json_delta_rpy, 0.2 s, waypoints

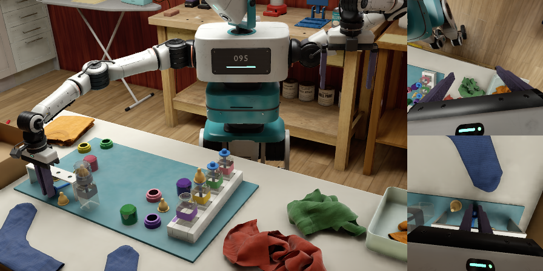R 495 -622 34, 0 0 -100, -44 -90 0, 15. L 288 333 331, 0 0 -100, 0 100 0, 128. Base. Camera 1699 81 916, -87 -13 -48, -12 99 -5

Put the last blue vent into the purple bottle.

{"right": {"position": {"x": 10.5, "y": -3.8, "z": 30.0}, "rotation": {"roll": 1.5, "pitch": -7.8, "yaw": 6.7}, "grip": 0.09}, "left": {"position": {"x": -0.5, "y": 0.1, "z": 0.1}}, "base": {"forward": 0.2, "left": 0.0, "turn_left": 0.0}}
